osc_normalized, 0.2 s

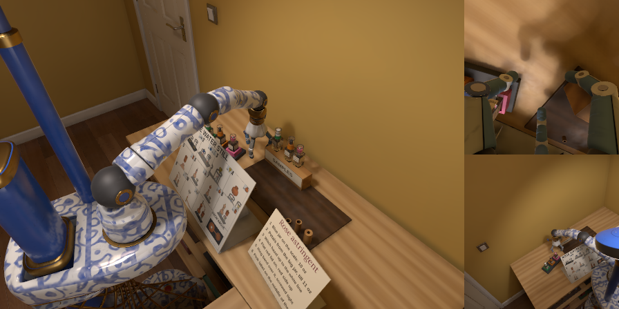R 589 344 48, -1 4 -100, 35 -93 -4, 85, tips 0 -51 146, 44 25 146, -44 25 147. Base. Camera 217 -645 978, 19 71 -68, 96 -29 -4

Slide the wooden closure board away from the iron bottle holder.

[-0.001, -0.002, -0.103, 0.000, 0.000, 0.000, -0.20, 0.000, 0.000, 0.000, 0.000, 0.000, 0.000, 0.000, 0.000, 0.000, 0.000, 0.000, 0.000]
